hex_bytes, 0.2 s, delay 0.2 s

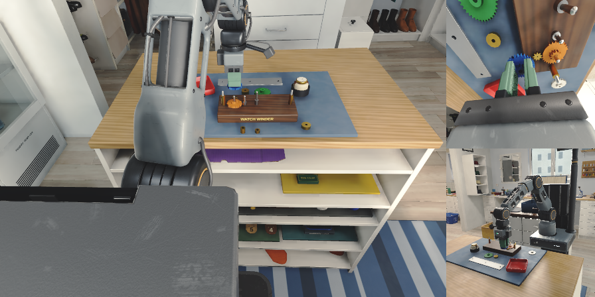R 15 419 747, 0 100 -1, -5 -1 -100, 15. Base. Camera 503, -3 68 73, 100 5 0

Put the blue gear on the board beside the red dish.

7C4797906800800800FFF800800800
